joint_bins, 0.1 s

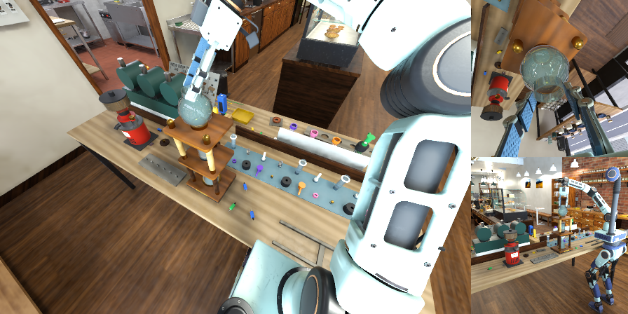R joints -4 42 85 65 -15 87 -59, 278 473 503, -39 39 -83, -70 -71 -1, 55. Torso joints 384. Base. Head 30 52. Camera -14 172 713, 54 31 -79, 49 -87 0

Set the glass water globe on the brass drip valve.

128 128 128 128 128 128 128 123 128 128 128 128 128 128
